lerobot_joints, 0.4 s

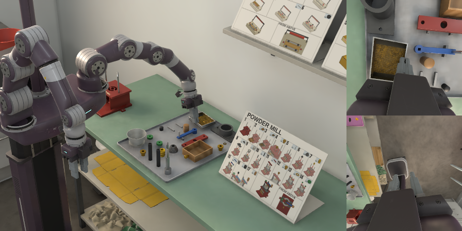R joints 2 20 10 117 0 33 -2, 402 -196 1148, 0 0 -100, 0 -100 0, 32. L joints 77 80 23 36 28 47 -114, 247 666 880, 33 -10 -94, -29 -96 0, 2. Torso joints 887. Base. Camera 1590 -1124 2276, -54 66 -52, 77 64 0
{"right_j1.pos": 1.8, "right_j2.pos": 19.9, "right_j3.pos": 10.2, "right_j4.pos": 116.9, "right_j5.pos": 0.2, "right_j6.pos": 32.8, "right_j7.pos": -2.0, "right_grip.pos": 34, "left_j1.pos": 77.3, "left_j2.pos": 79.6, "left_j3.pos": 23.0, "left_j4.pos": 35.6, "left_j5.pos": 28.2, "left_j6.pos": 46.8, "left_j7.pos": -114.4, "left_grip.pos": 2, "t1.pos": 887.0, "forward.pos": 0.0, "left.pos": 0.0, "turn_left.pos": 0.0}

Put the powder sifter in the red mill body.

{"right_j1.pos": 1.7, "right_j2.pos": 19.9, "right_j3.pos": 10.2, "right_j4.pos": 116.9, "right_j5.pos": 0.2, "right_j6.pos": 32.8, "right_j7.pos": -1.9, "right_grip.pos": 34, "left_j1.pos": 76.8, "left_j2.pos": 70.8, "left_j3.pos": 32.1, "left_j4.pos": 43.4, "left_j5.pos": 35.4, "left_j6.pos": 35.5, "left_j7.pos": -109.4, "left_grip.pos": 0, "t1.pos": 887.0, "forward.pos": 0.0, "left.pos": 0.0, "turn_left.pos": 0.0}
